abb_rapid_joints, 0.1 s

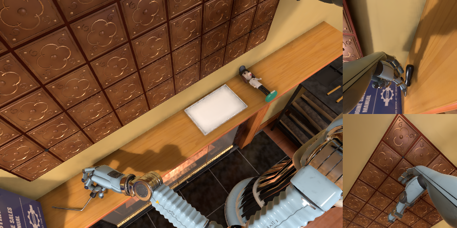R joints 94 50 -35 143 -137 92 -11, 379 70 553, 21 98 1, 98 -21 -4, 108, tips 16 23 126, 25 155 127, 7 155 127, -11 156 122, -28 156 103. L joints -10 53 19 87 9 -40 1, 406 711 40, -13 68 -72, -96 -28 -9, 41, tips 16 -60 127, 25 -118 127, 7 -118 127, -9 -63 72, -20 -60 63. Torso joints 702. Camera 59 550 902, 44 -22 -87, -56 -83 -7
T_ROB_R: MoveAbsJ [94.0,50.1,-35.0,142.6,-137.1,92.0,-11.2], vmax, fine, tool0;
T_ROB_R: g_MoveTo 108.0;
T_ROB_R: Set_thumb [16.1,22.8,126.3];
T_ROB_R: Set_index [24.9,155.3,127.3];
T_ROB_R: Set_middle [6.5,155.1,127.3];
T_ROB_R: Set_ring [-11.4,155.8,122.5];
T_ROB_R: Set_little [-28.0,155.9,103.0];
T_ROB_L: MoveAbsJ [-9.9,53.0,18.7,86.9,9.0,-40.5,1.3], vmax, fine, tool0;
T_ROB_L: g_MoveTo 41.4;
T_ROB_L: Set_thumb [16.2,-60.4,127.2];
T_ROB_L: Set_index [25.5,-118.3,127.1];
T_ROB_L: Set_middle [6.8,-118.1,127.0];
T_ROB_L: Set_ring [-9.0,-62.6,71.6];
T_ROB_L: Set_little [-20.3,-60.3,62.8];
Set_torso [701.5];

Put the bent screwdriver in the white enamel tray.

T_ROB_L: MoveAbsJ [-8.5,51.3,17.6,84.4,6.9,-38.5,1.5], vmax, fine, tool0;
T_ROB_L: g_MoveTo 41.7;
T_ROB_L: Set_thumb [16.3,-60.2,126.7];
T_ROB_L: Set_index [25.7,-117.7,127.4];
T_ROB_L: Set_middle [6.7,-117.4,126.3];
T_ROB_L: Set_ring [-9.3,-63.2,72.1];
T_ROB_L: Set_little [-19.5,-60.2,62.7];
